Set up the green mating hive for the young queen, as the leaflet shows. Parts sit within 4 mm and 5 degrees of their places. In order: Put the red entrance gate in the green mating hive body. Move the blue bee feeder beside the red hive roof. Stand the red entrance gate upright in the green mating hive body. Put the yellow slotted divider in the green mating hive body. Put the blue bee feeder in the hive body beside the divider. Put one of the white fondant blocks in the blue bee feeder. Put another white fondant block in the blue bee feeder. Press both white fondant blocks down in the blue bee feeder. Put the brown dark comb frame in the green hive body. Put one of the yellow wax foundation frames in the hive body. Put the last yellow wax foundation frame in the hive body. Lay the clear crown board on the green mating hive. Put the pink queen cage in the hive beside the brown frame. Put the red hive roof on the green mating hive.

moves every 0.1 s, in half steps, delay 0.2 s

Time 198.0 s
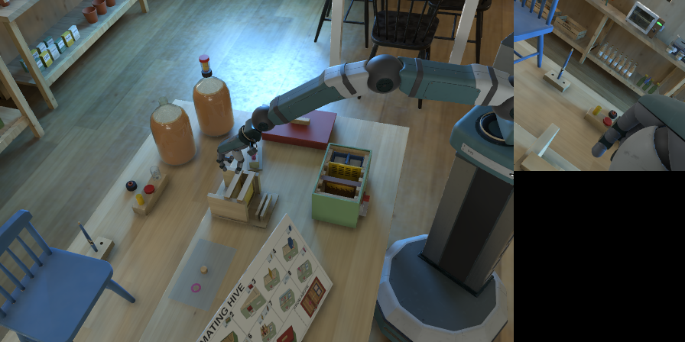C548 R456772498495599485406500533015t515526624i515568625m507543574e566682489

R501564503
R499556502
R502540501
R500528500
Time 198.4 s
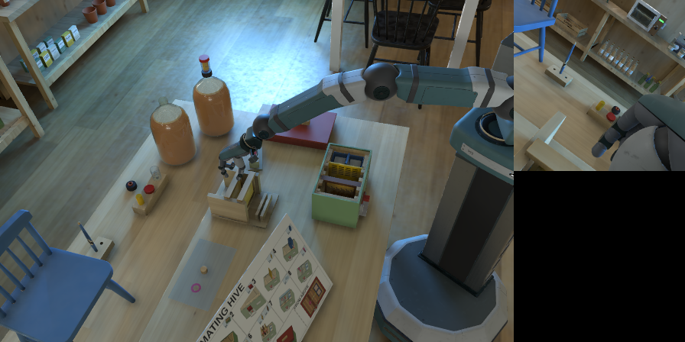C548 R456782498495599485406500534015t515526624i515568625m507543574e565688489

R500520500
R500516500
hold
R500502500
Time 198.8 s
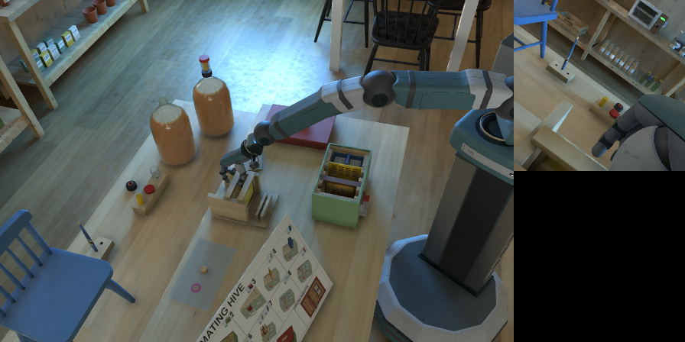C548 R456788498495599485406500534015t515526624i515568625m507543574e564694489

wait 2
Rt500504500i500495500
hold
Rt500504500i500495500
Rt500504500i500494500
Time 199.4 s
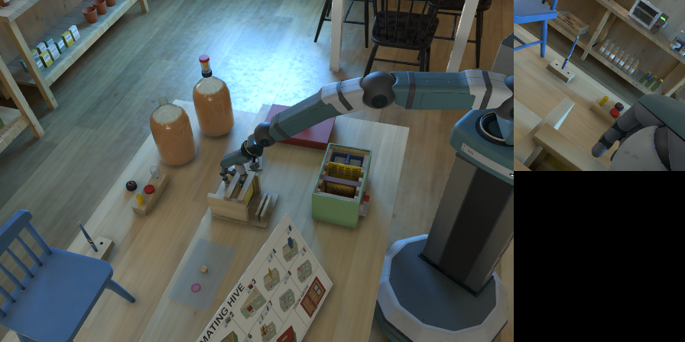C548 R457789498495599485406500534014t515526624i515567625m507543574e564694489

Ri501495500
Rt500499500i500498499
Rt501505499i501494498m500500499
Rt501510497i501490496m500500497
